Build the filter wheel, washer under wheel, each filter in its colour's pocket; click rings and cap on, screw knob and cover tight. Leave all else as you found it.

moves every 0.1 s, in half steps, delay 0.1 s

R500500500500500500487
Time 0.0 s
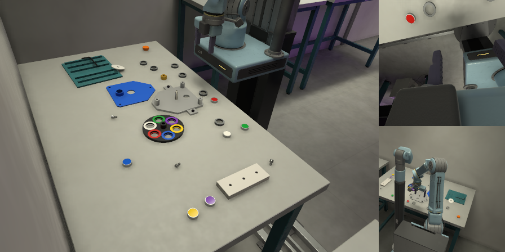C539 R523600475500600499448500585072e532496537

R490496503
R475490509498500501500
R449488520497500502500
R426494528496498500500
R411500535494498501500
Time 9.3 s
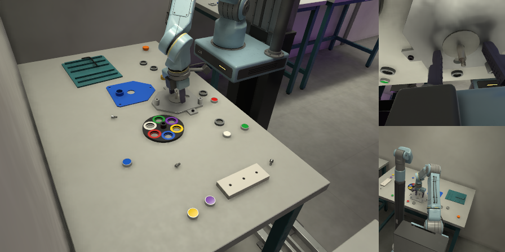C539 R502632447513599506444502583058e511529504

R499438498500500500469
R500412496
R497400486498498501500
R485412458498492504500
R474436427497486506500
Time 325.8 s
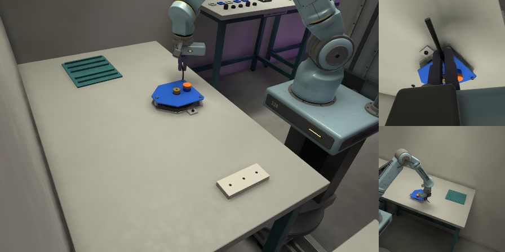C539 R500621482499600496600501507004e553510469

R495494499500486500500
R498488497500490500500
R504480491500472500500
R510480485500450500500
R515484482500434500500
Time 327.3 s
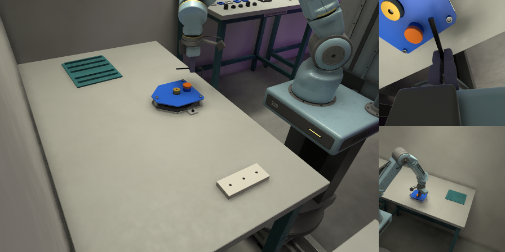C539 R509615469504600501477500597003e561504476

R519498477500420500500
R518500478500418500500
R517500477498418501500
R517500477498420501500
R518500478500418500500
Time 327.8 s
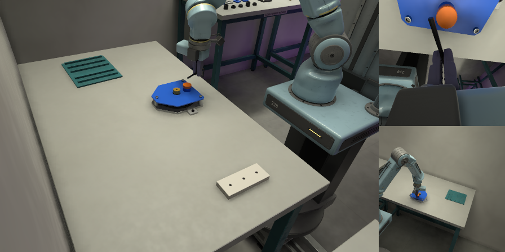C539 R514615462502600503416500554003e563503478

R518500478500418500500
R517502477499420498500
R517502477499420498500
R517502477500418500500
R517502477498418501500e500502516
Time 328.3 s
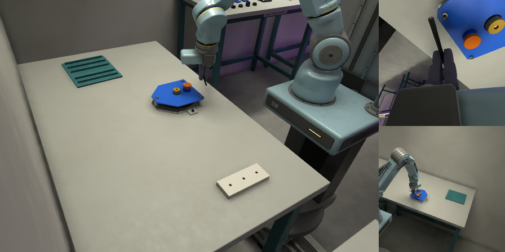C539 R519615456500600504402501479003e565503480

R517504477498418501500e498504520
R518504478500418500500
R518506476500418500500
R517508477499422498500
R514510480499426498500
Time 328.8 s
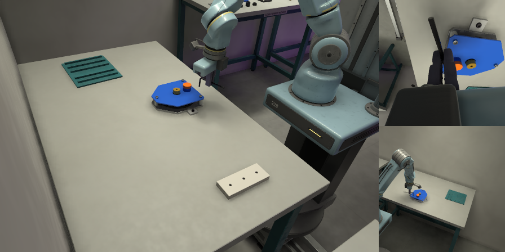C539 R523617450496600503445500417003e564503483

R512510484498442501500
R507510489498462501500
R506508494500480500500
R502504499
hold
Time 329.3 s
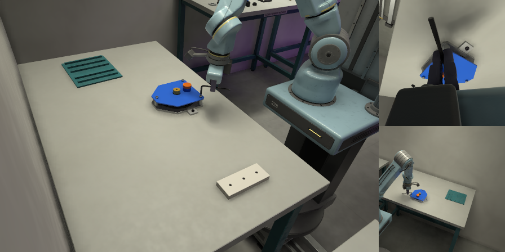C539 R526619446496600501481500402003e562505485

hold
R500504500501502497500
R499510498502502496500
R499512498
R500508500
hold
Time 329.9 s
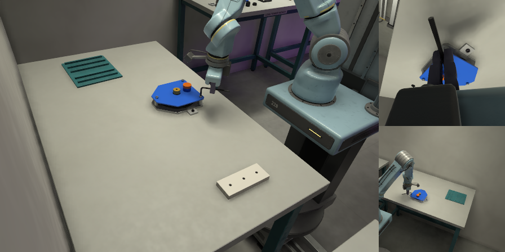C539 R525621446498600502480501402003e560506485

R500502500
hold
hold
R499502494500522500500
R497502486499544503500
R492502482499560503500
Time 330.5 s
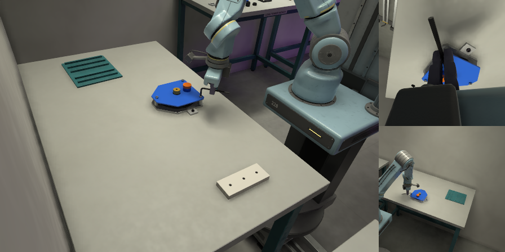C539 R525621445497600502470501405003e560506483

R489502481500568500500
R486502480500570500500
R483502482500572500500
R481502483501574502500
R479502487501574502500
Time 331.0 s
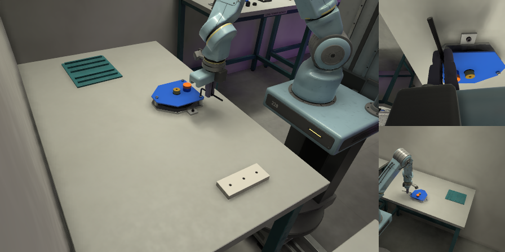C539 R523621441499600504420502440004e558506476

R478502490499574503500
R477502492499574503500
R475502496501574502500e492506486
R474500499500576500500
R471500503501578502500
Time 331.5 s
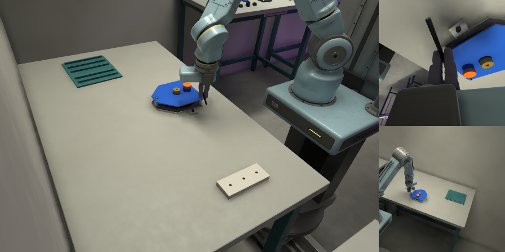C539 R517621438501600504400501499004e557507470

R472502504503578501500
R473502509503578501500
R473502513501576502500
R473502518501578502500
R474502519503578501500
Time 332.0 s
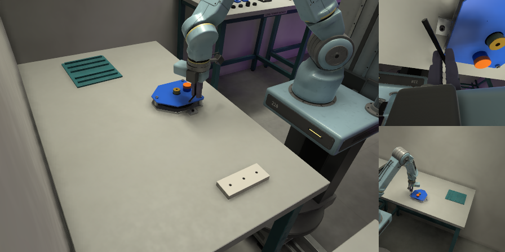C539 R512621439503600501420502560005e556508466

R476502523503572501500
R479502524503560501500
R484502521503540501500
hold
hold
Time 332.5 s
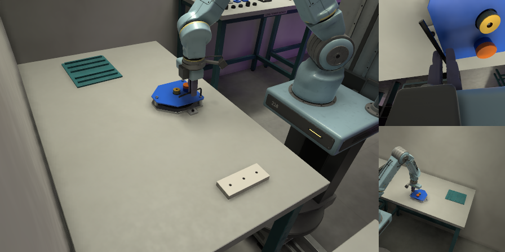C539 R510621441504600500453502588006e555509464

R494502510503492501500
R499502505503472501500
R501502502503466501500
R503502498501472502500
R503502498500484500500
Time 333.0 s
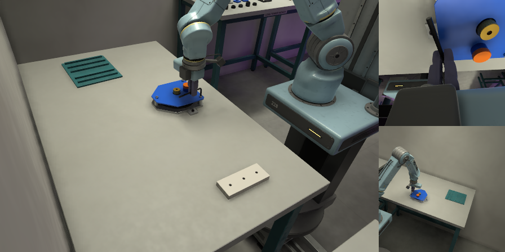C539 R510621441503600502436501577004e555509465

R503502498500494500510
R502502499500500500508
hold
hold
hold
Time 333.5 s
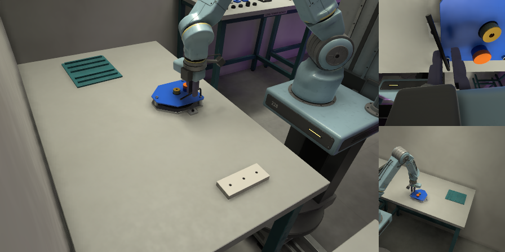C539 R510622441503600502432500574014e555509464

R503498498
R506494494
R504482495
R499470498500502500500
R494468501504520507500
R490476503511542515500
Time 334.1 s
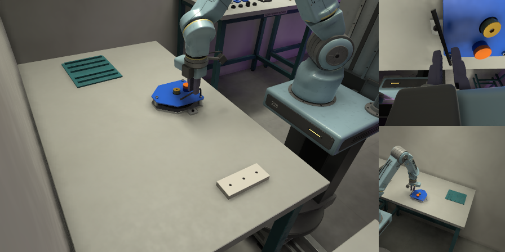C539 R511618440503600502433500574014e558507465

R487486505517562518500
R483494507523572519500
R484500509526576517500e503510434
R486502508529578514500e493520435
R487502510531578510500
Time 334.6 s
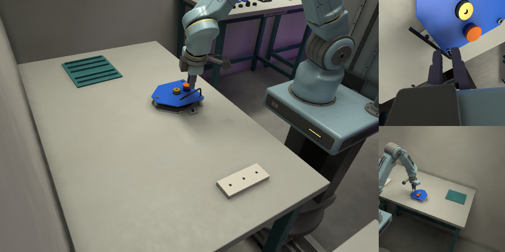C539 R508614442493598517477482596014e563505451

R489502509531578505500
R491502508532578500500
R492504507532578495500
R493504504532578491500
R496504505528576489500
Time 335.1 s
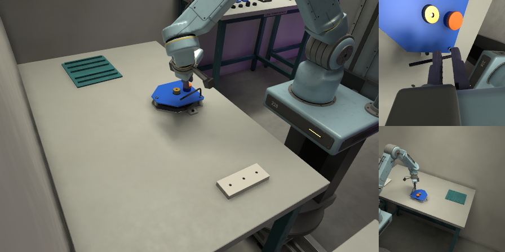C539 R505615444516588546551453572014e556516435

R498504504525576483500
R497506499522578478500
R498506497520578475500
R498506497516578472500
R497506495511578471500e440566548
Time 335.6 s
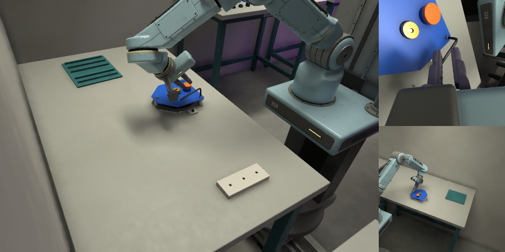C539 R504616444561570537572432510014e540535431

R496508493506578471500
R495508491501576469500
R496510489497572471500
R502512492497554479500
R508514493497534486500e492510526
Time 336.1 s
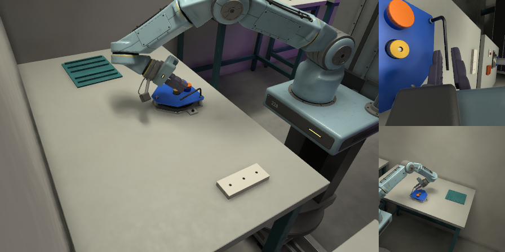C539 R502617442586550492545418465014e527550445

R506510494496516493500e496504516
hold
hold
hold
hold
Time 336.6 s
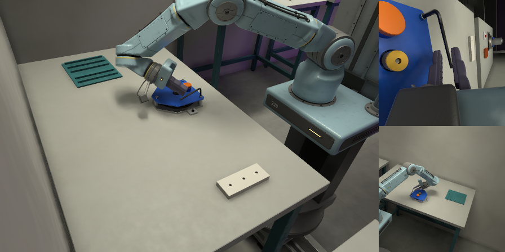C539 R503620440586542471529413459014e526552448

hold
R511502498499494503500
R518504495498488504500
R518502492
R513500495499496503500
hold
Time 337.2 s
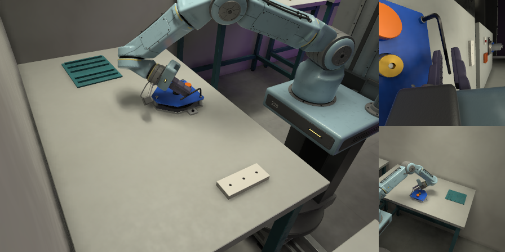C539 R506620439587543476532413462014e527550445

hold
hold
R500500500499500498486
hold
hold
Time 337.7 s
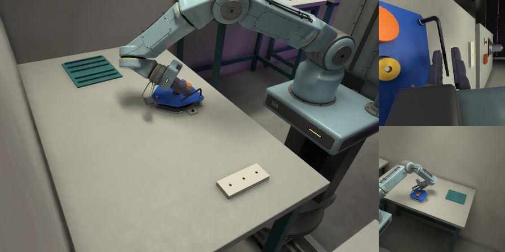C539 R507620439587544476533414462012e528549444

hold
hold
hold
hold
hold
